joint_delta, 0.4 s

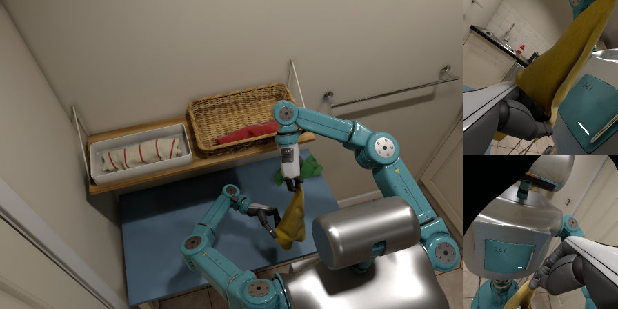R joints 122 -6 -87 53 155 -114 -64, 330 31 512, -17 -29 -94, -86 52 0, 0, tips 9 49 121, 19 34 118, 2 55 129. L joints 63 30 -79 72 148 -95 -20, 318 90 240, -99 -7 -14, -7 100 0, 0, tips 15 -39 126, 21 -52 126, 4 -49 126. Torso joints 353. Base. Camera -164 346 1386, 60 -14 -79, -27 -96 -3

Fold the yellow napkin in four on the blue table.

R500499500499500500500500t511530482i499490494m503479489 L500501500501500500500500t505459477i496528486m501515492 B500500500
